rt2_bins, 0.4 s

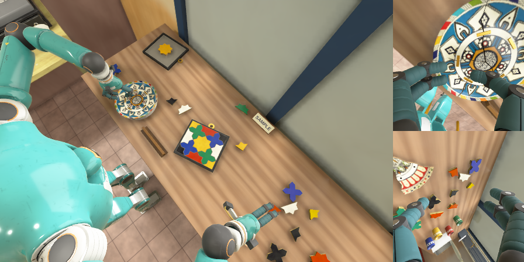R 477 -517 996, 54 -36 -76, 83 10 55, 96, tips 0 -59 145, 12 58 146, -12 51 146. L 389 243 889, 1 -1 -100, 77 -64 1, 33, tips 0 26 130, 12 -24 131, -12 -24 131. Base. Camera 389 -332 1636, 19 26 -94, 76 -65 -3

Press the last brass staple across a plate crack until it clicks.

0 128 128 128 128 128 128 61 128 128 128 128 128 128 128 128 128 135 119 187 126 93 129 29 128 155 139 128 101 137 128 101 137 128 128 128
